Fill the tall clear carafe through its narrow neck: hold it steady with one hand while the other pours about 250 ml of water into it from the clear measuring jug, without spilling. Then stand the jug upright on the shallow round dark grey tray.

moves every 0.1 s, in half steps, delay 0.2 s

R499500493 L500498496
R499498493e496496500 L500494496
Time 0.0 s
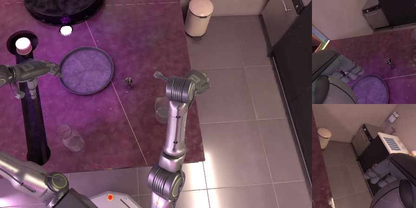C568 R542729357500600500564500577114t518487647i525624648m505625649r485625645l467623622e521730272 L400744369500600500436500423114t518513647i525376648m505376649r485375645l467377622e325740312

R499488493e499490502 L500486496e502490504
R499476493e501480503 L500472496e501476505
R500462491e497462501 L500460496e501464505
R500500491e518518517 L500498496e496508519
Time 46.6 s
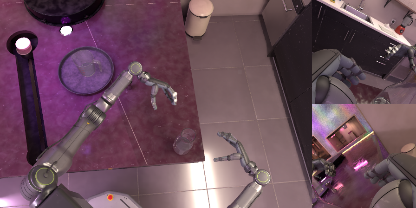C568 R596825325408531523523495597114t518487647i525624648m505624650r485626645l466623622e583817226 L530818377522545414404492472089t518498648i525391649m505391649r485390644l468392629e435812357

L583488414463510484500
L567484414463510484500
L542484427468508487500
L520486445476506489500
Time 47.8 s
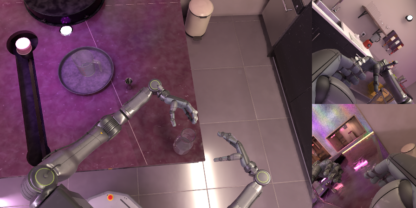C568 R597825325408531523523495597114t518487647i525624648m505624650r485626645l466623622e583817226 L552814354517509402402500483089t518498648i525391649m505391649r485390644l468392629e455816344

hold
L494498499
hold
hold
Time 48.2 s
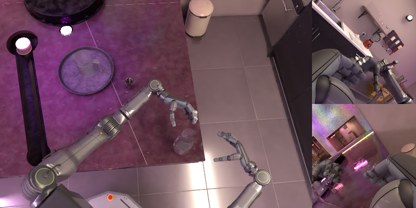C568 R596825325408531523523495597114t518487647i525624648m505624650r485626645l466623622e583817226 L552814354517509402402500482089t518498648i525391649m505391649r485390644l468392629e455816344

L501506470t500496500i500504500m500504500r500504500l499504501
L507516444t500495500i500505500m500505500r500506500l499505501
L512526417t500495500i500505500m500505500l499503500
L514526411498502499500t500495500i500505500m500505500r500505500l499499499
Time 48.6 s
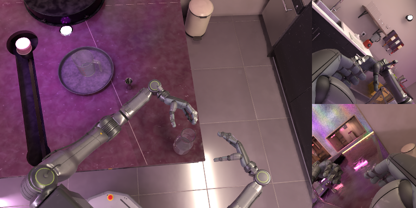C568 R596825325408531523523495597114t518487647i525624648m505624650r485626645l466623622e583817226 L552814351517509402402500482086t518496648i525393649m505393649r485392644l468396631e454817343

L511524419t500495500i500505500m500505500r500505500l499497498
L508518438t500495500i500505500m500505500r500505500l499496498
L502510464t500495500i500505500m500505500r500505500l499491498
Lt500495500i500505500m500505500r500505500
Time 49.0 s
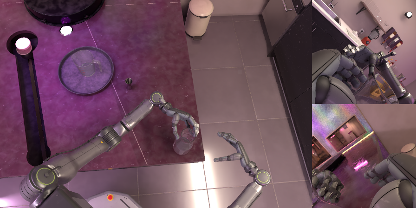C568 R597825325408531523523495597114t518487647i525624648m505624650r485626645l466623622e583817226 L555819337517509402401500483073t518490648i525399649m505399649r485399644l468402632e454827333

Lt500495500i500505500m500505500r500505500
Lt500496500i500505500m500505500r500505500
Lt500496500i500505500m500505500r500499500
Lt500496500i500505500m500505500r500499500
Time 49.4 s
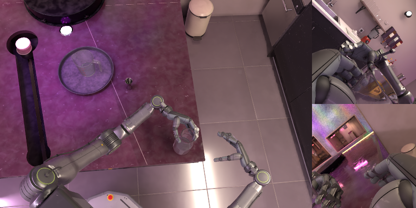C568 R597825325408531523523495597114t518487647i525624648m505624650r485626645l466623622e583817226 L555820334517508402401500483061t518484648i525405649m505405649r485404645l468395630e455830329

Lt500496500i500505500m500505500
Lt500496500i500505500m500505500
Lt500497500i501500500m500501500
Lt500497500i500499500m500499500
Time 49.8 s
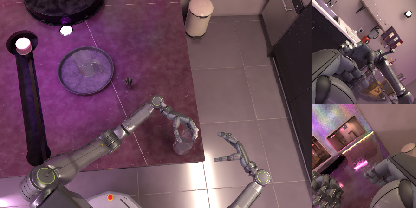C568 R597825325408531523523495597114t518487647i525624648m505624650r485626645l466623622e583817226 L555820334517508402401500483052t518480648i525410649m505410649r485403645l468395630e455830329

Lt500496499i500503499m500502499r500501500
Lt501484497i500511498m500507498r500502500
Lt502473494i500517497m500510498r500504500l500499500
Lt502470493i499517497m500510498r500504500
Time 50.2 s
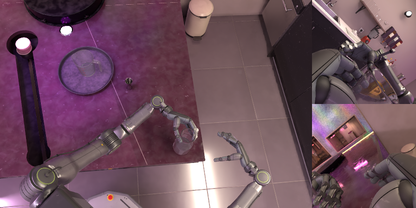C568 R597825325408531523523495597114t518487647i525624648m505624650r485626645l466623622e583817226 L555820334517508402401500483048t518477648i525411649m505411649r485403645l468395630e455830329

Lt502470492i499517496m500510497r500504500
Li499518496m500511497r500504500l500501500
hold
L497496501r500504499
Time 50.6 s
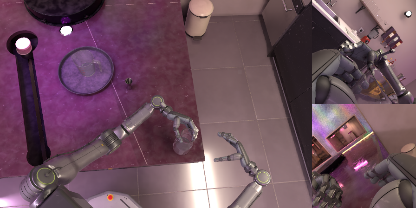C568 R597825325408531523523495597114t518487647i525624648m505624650r485626645l466623622e583817226 L555820333517508402401500483044t518475648i525413649m505413649r485405645l468394630e455830329

L497486501
L496474500l500501500
L496458500
L495450497
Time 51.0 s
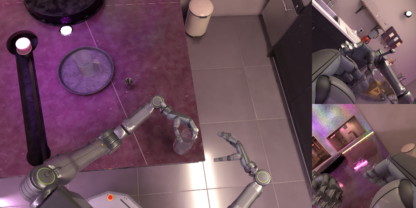C568 R597825325408531523523495597114t518487647i525624648m505624650r485626645l466623622e583817226 L555820334517508402401500483044t517475648i524414649m504413649r485405644l468395630e455830330

L495458497501500498500t505470492l500501500
hold
hold
hold
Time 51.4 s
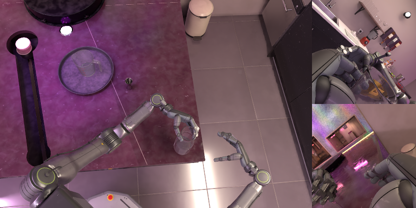C568 R597825325408531523523495597114t518487647i525624648m505624650r485626645l466623622e583818226 L555813334517509402401500483044t517475648i524414649m504413649r485405644l468397630e455829331

hold
L480490498
L459484500
L430484502
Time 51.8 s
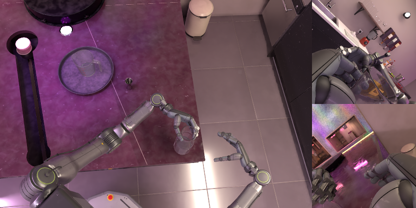C568 R597825325408531523523495597114t518487647i525624648m505624650r485626645l466623622e583818226 L555813334517509402401500483044t517475648i524414649m504413649r485405644l468397630e455829331

L407486502
L386488502
L374490502
L369492504
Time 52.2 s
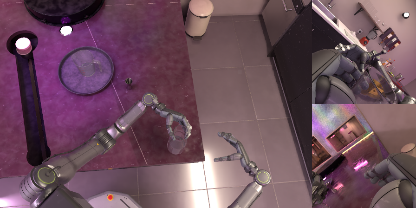C568 R597825325408531523523495597114t518487647i525624648m505624650r485626645l466623622e583818226 L543811334517509402402500483044t517475648i524414649m504413649r485405644l468397630e447834331

L367494503
L367494503
L367496503
L367496503
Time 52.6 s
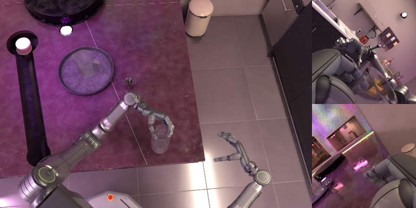C568 R596825325408531523523495597114t518487647i525624648m505624650r485626645l466623622e583817226 L523810335518509402402500482044t517475648i524414649m504413649r485405644l468397630e428841332

L367496503
L367498503
L369498504
L369500504
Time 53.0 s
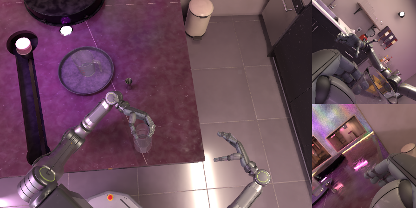C568 R596825325408531523523495597114t518487647i525624648m505624650r485626645l466623622e583817226 L496810335518509402402500482044t517475648i524414649m504413649r485406644l468397630e405844334

L369500504
L369500504
L367500503
L370502502
